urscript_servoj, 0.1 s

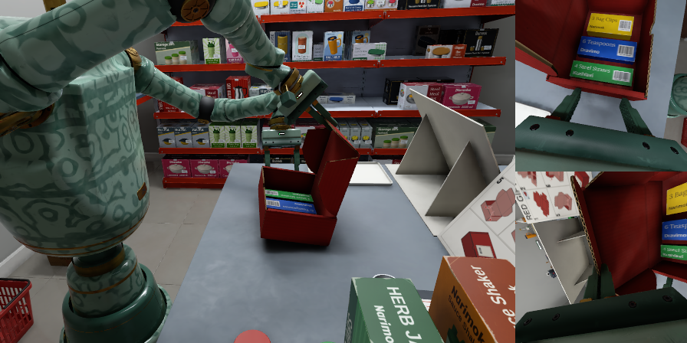R joints 124 -2 -124 85 -128 66 -9, 609 28 1094, 72 0 -69, -69 1 -72, 2. L joints 51 33 -44 90 109 -102 -20, 507 138 924, 0 -51 -86, -100 0 0, 70. Torso joints 350. Base. Camera 428 -683 1301, 1 91 -41, 100 -2 -3
servoj([2.1601, -0.0299, -2.1715, 1.4860, -2.2270, 1.1558, -0.1532]) # right
rq_move(250) # right
servoj([0.8981, 0.5833, -0.7755, 1.5670, 1.8982, -1.7772, -0.3483]) # left
rq_move(92) # left
set_torso([0.350])
set_base([0.000, 0.000, 0.0000])

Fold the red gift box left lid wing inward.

servoj([2.0794, -0.0794, -2.2466, 1.4184, -2.4165, 1.1217, -0.0082]) # right
rq_move(255) # right
servoj([0.8995, 0.5807, -0.7757, 1.5642, 1.9002, -1.7771, -0.3495]) # left
set_base([0.000, 0.000, -0.0001])
